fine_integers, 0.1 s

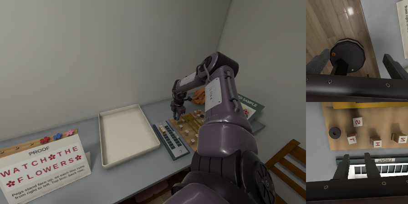R 398 -650 87, 0 0 -100, -93 38 0, 30. L 444 267 292, 0 0 -100, 67 -75 0, 110. Base. Camera 114 -68 666, 54 -61 -58, -75 -66 0
39771,-64956,8717,-17496,26086,-78,2976,44449,26690,29210,-29338,-11179,44,11000,0,0,0

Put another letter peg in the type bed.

36939,-64564,8317,-17494,26086,-55,2976,44393,26695,29237,-29346,-11184,43,11000,6,-1,3
